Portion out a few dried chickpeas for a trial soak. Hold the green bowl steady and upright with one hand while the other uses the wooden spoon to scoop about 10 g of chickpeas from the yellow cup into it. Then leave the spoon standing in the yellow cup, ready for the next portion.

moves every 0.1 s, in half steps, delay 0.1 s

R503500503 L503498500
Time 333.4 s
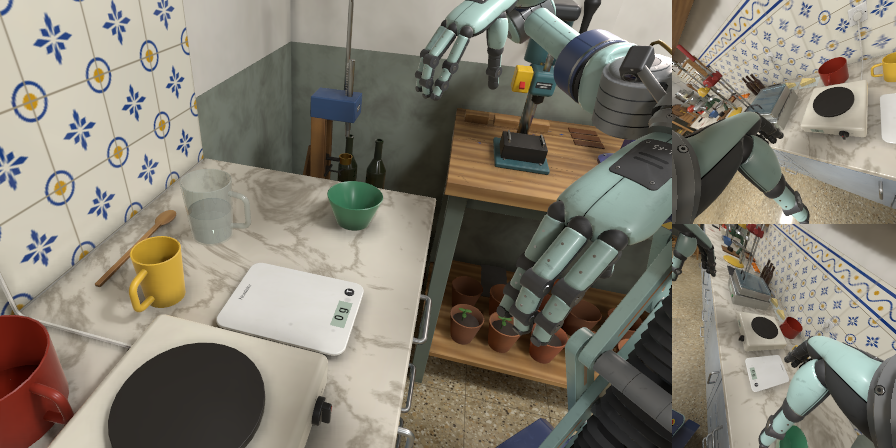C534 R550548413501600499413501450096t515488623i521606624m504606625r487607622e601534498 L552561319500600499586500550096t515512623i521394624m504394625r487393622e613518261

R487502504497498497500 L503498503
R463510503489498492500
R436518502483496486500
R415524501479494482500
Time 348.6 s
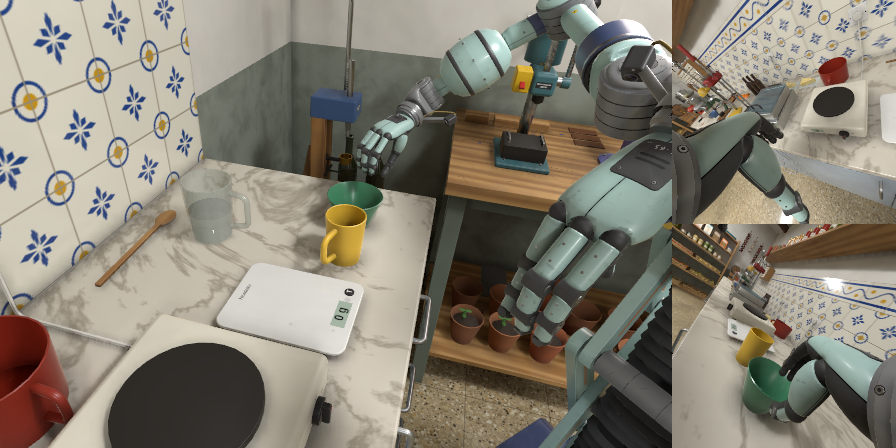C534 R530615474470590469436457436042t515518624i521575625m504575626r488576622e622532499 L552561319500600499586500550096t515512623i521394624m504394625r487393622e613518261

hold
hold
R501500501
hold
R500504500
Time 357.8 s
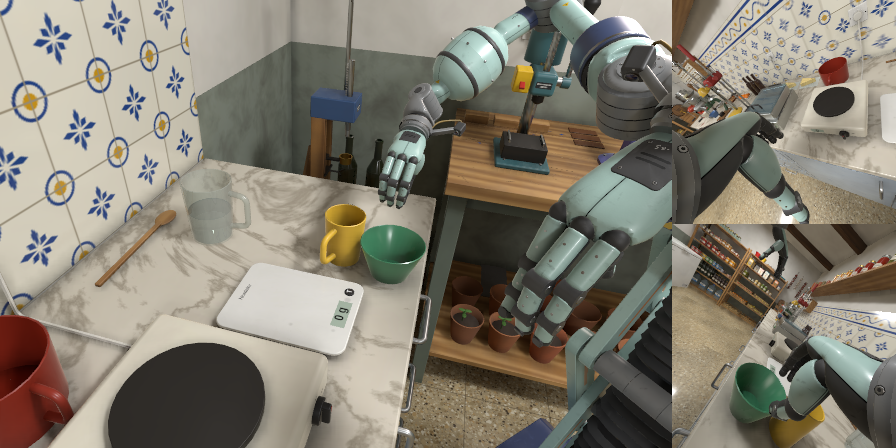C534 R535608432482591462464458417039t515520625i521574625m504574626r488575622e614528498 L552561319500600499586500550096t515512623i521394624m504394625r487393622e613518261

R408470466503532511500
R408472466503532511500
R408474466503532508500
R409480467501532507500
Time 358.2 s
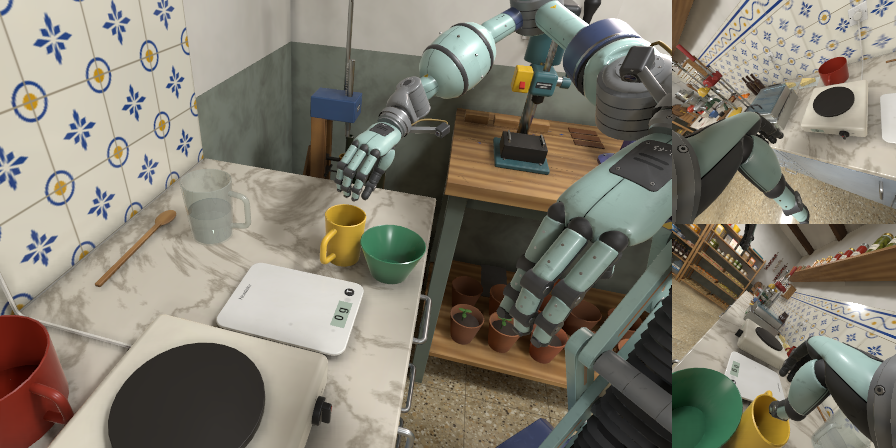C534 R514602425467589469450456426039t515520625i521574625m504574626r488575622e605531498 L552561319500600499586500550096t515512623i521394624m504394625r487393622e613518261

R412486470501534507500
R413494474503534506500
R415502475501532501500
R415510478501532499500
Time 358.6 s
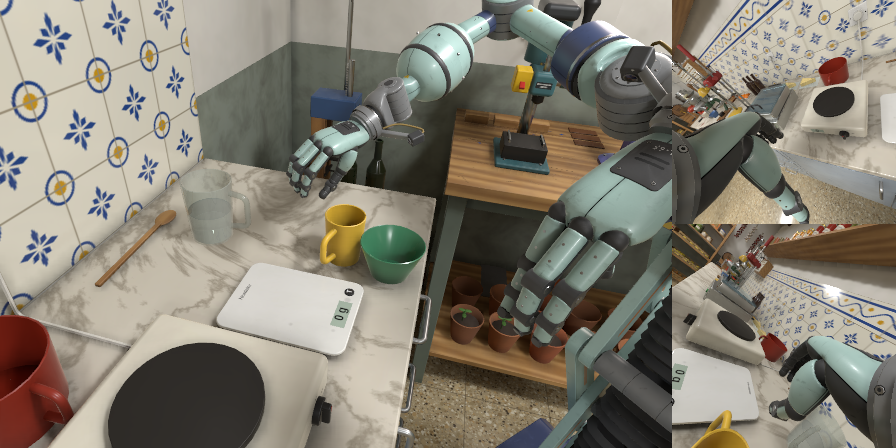C534 R494598418458589480434455439039t515520625i521574625m504574626r488575622e589533494 L552561319500600499586500550096t515512623i521394624m504394625r487393622e613518261

R418518484500534497500
R421526487499534493500
R422534491498534490500
R425542494498534487500
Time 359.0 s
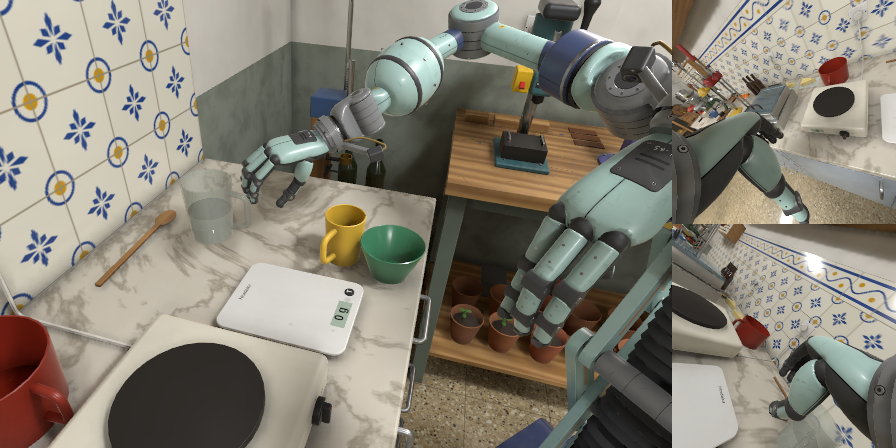C534 R474601414457590490420458458039t515520625i521574625m504574626r488575622e573543488 L552561319500600499586500550096t515512623i521394624m504394625r487393622e613518261

R425546494497534486500
R424548495496534484500
R425550496496534484500
R426550495496534484500
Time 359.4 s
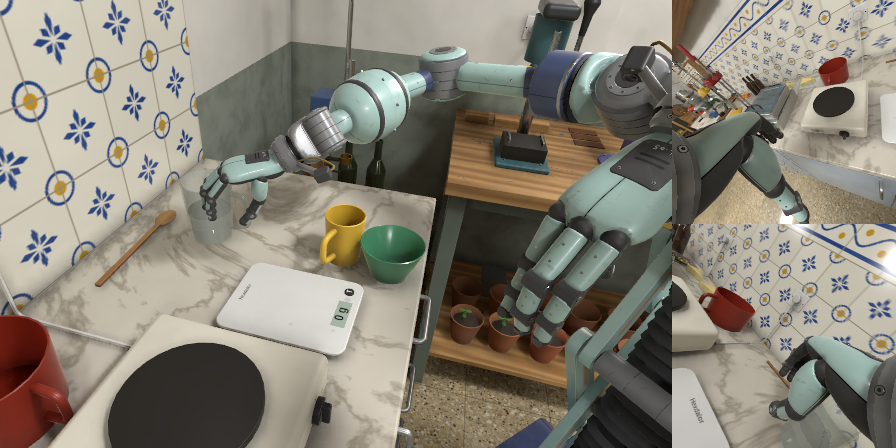C534 R457611413467594498408467481039t515520625i521574625m504574626r488575622e559562476 L552561319500600499586500550096t515512623i521394624m504394625r487393622e613518261

R426550495497534486500
R429548495497532486500
R432546495497530486500
R442540496497528489500
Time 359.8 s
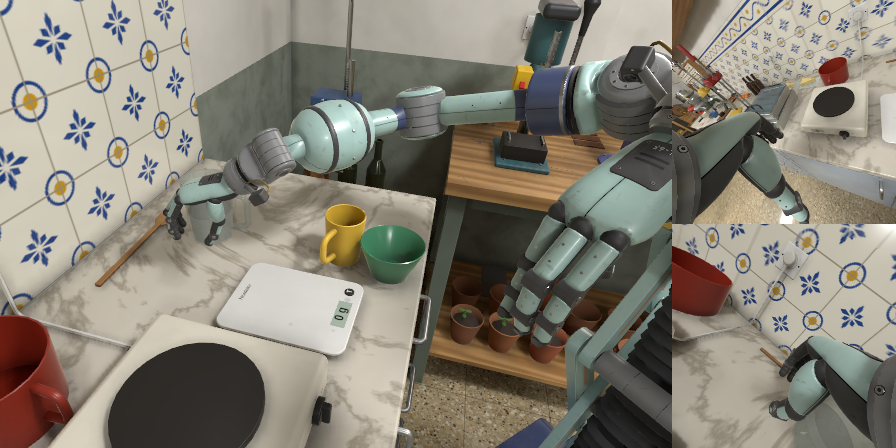C534 R441622412478598502403478506039t515520625i521574625m504574626r488575622e548575457 L552561319500600499586500550096t515512623i521394624m504394625r487393622e613518261

R458532498498522490500
R479518499500514494500
hold
hold
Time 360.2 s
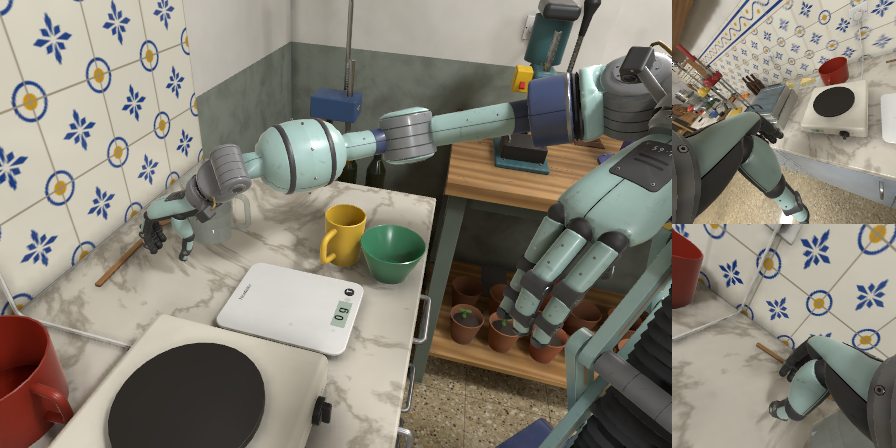C534 R430629411487599503403487522039t515520625i521574625m504574626r488575622e540577438 L552561319500600499586500550096t515512623i521394624m504394625r487393622e613518261

hold
hold
Rt509505500i501508501m500503500
Rt536522495i502524499m500516503r499509501
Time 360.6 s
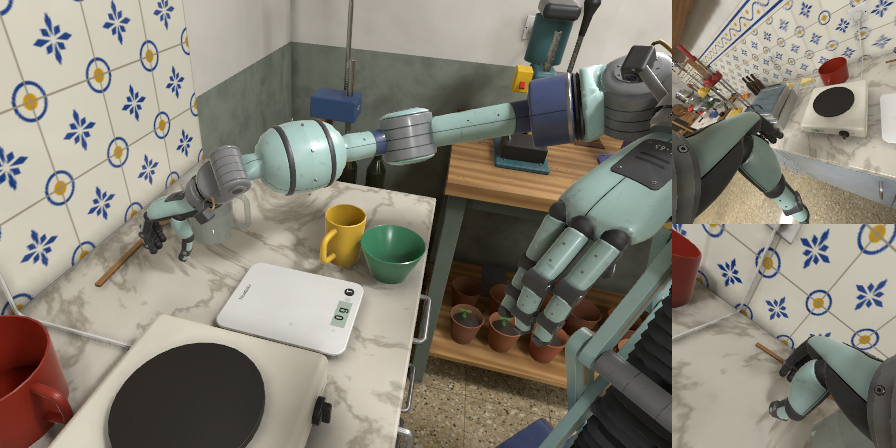C534 R430629411486599503404486522039t515520625i521574625m504574626r488575622e540577438 L552561320500600499586500550096t515512623i521394624m504394625r487393622e613518261

Rt551543480i504552485m500549497r498525501
Rt540558464i504552477m501566482r496553488
Rt505562456i504539475r496554479
Rt486543468m501528481r497537478
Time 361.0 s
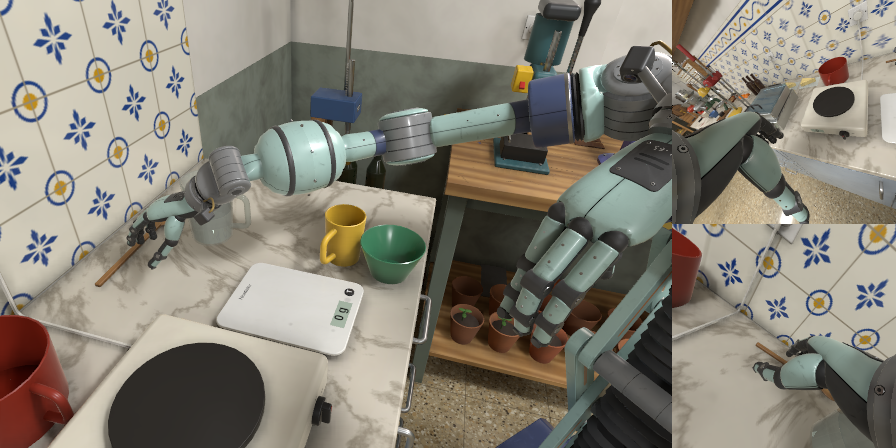C534 R430629411486599503404486522048t569561606i525624613m504624623r485606621e540577438 L552561319500600499586500550096t515512623i521394624m504394625r487393622e613518261

Rt487520485i501508492m500512489
Rt493507495m500507493r500506493
R506498503t497503498
R506508503t498501500m500501499r500502498
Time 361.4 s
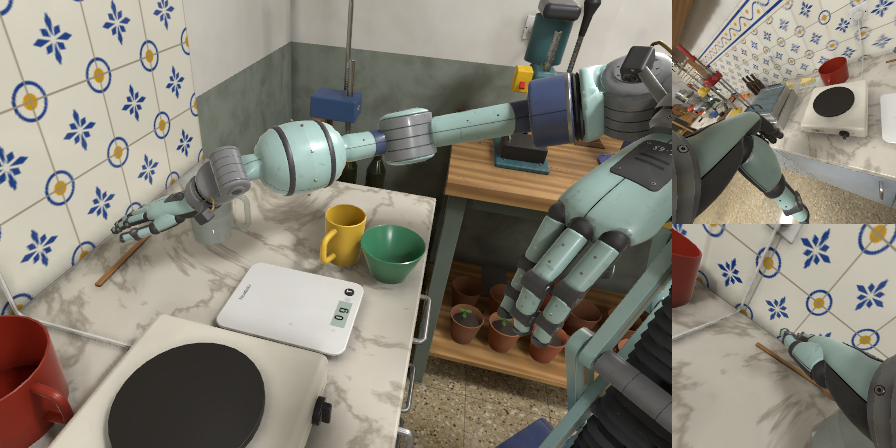C534 R430629411486599503404486522030t558603575i527643597m504653603r482643599e540577438 L552561319500600499586500550096t515512623i521394624m504394625r487393622e613518261

R506520503501500499500
R504532504504500499500
R504540504
R507544504504500499500
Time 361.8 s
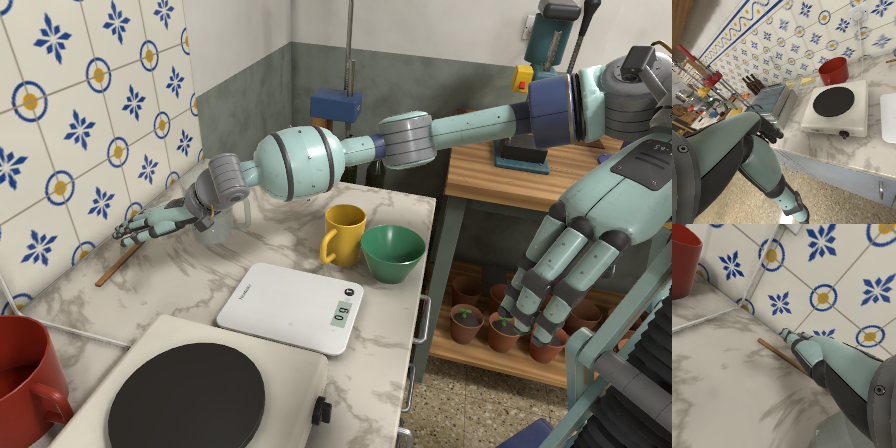C534 R430633411487599505403486522029t556604575i527643597m504654602r483645597e539578436 L552561319500600499586500550096t515512623i521394624m504394625r487393622e613518261

R507544504504500499500
R509532503
R511522503501500501500
R511516503
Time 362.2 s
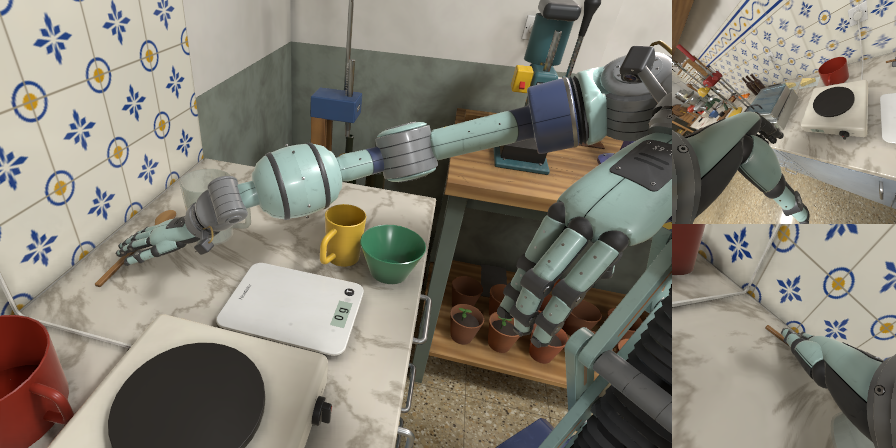C534 R429643412488599507403487522029t556604575i527643597m504654602r483645597e539581430 L552561319500600499586500550096t515512623i521394624m504394625r487393622e613518261

R513510501
hold
hold
R513496501
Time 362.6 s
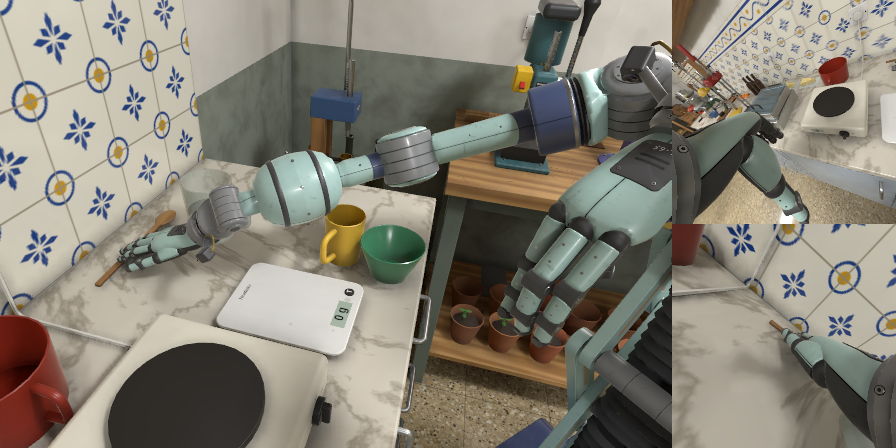C534 R429646412488599508403486521030t556604575i527643597m504654601r483645597e539582427 L552561319500600499586500550096t515512623i521394624m504394625r487393622e613518261

hold
Rm500498502
hold
hold
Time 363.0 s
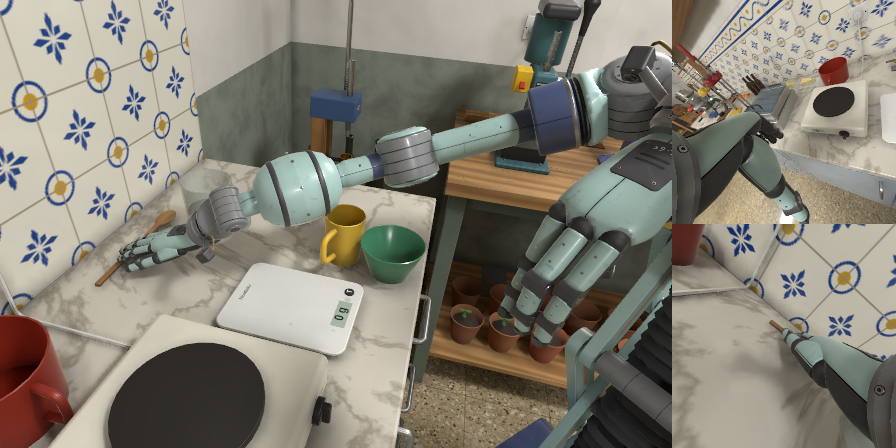C534 R429646412487599508403486522030t556604575i527643597m504654601r483645597e539581427 L552561319500600499586500550096t515512623i521394624m504394625r487393622e613518261

Rm500498502
hold
Rm500498503
hold
R514494503m501498503
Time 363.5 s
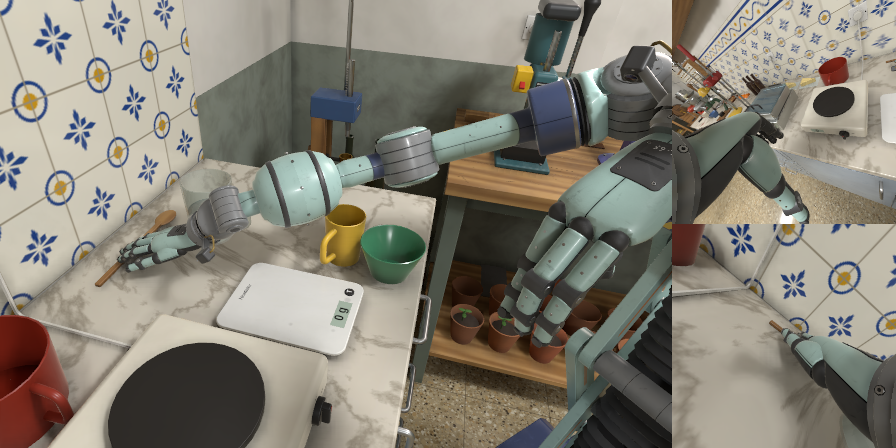C534 R429646412487599508403486522030t556604575i527643597m504654601r482645597e539581427 L552561319500600499586500550096t515512623i521394624m504394625r487393622e613518261

hold
hold
R514500500
R514504500m500498502
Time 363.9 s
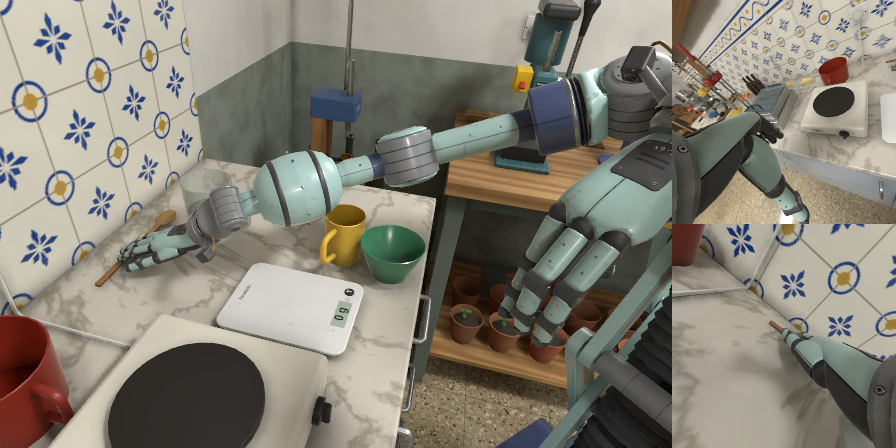C534 R429646412487599508403486522030t556604575i527643597m504654602r483645597e539582427 L552561319500600499586500550096t515512623i521394624m504394625r487393622e613518261

R520504494500496500500
R528500488499492499500
R537500483499488499500m501497503e503504508
R542500477499484499500m502496504
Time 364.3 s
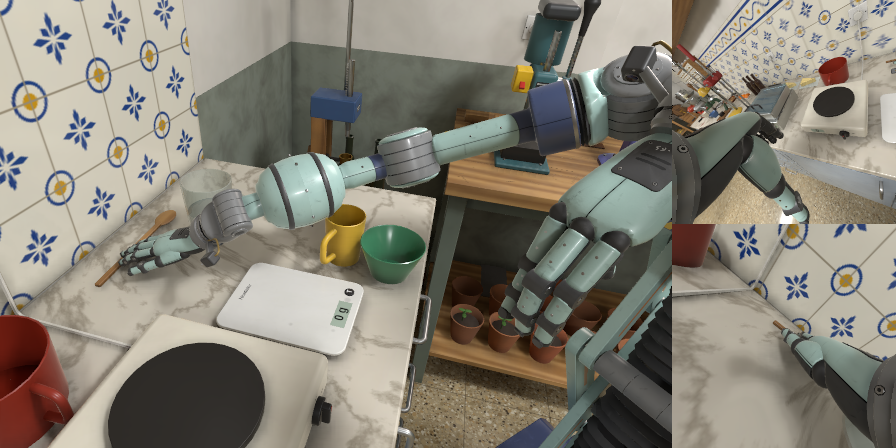C534 R431647410486599508403485519030t556604575i527644597m503655600r482645597e540583430 L552561319500600499586500550096t515512623i521394624m504394625r487393622e613518261

R544498476500482497500
R541496476499482499500m500501499
R541496478500482500500
R542498480500482500500
